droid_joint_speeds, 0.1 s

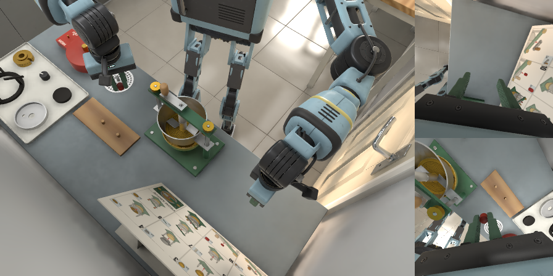R joints 118 32 -110 102 -78 77 26, 454 -146 222, -1 -1 -100, 63 -77 0, 17. L joints 91 35 -81 62 80 -89 95, 593 307 154, 0 1 -100, 93 -36 0, 60. Torso joints 501. Base. Camera 832 217 884, -42 -11 -90, -32 95 3

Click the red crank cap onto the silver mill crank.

[0.31, -0.46, 0.20, -0.30, 0.37, 0.23, 0.14, 1.00, 0.07, 0.05, 0.02, 0.10, 0.00, -0.04, 0.05, 0.46, -0.016, 0.000, 0.000, 0.00]
